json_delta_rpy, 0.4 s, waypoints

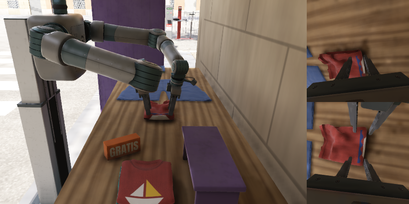R 467 13 59, 16 17 -97, -1 -99 -17, 47. L 587 9 60, -14 17 -98, -1 -99 -17, 47. Base. Camera 527 -1159 593, -3 92 -38, 100 3 1

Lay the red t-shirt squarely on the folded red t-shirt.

{"right": {"position": {"x": 0.7, "y": -3.3, "z": -37.7}, "rotation": {"roll": 0.1, "pitch": 0.0, "yaw": 0.0}}, "left": {"position": {"x": -0.1, "y": -2.6, "z": -38.0}, "rotation": {"roll": 0.0, "pitch": -0.2, "yaw": 0.0}}}
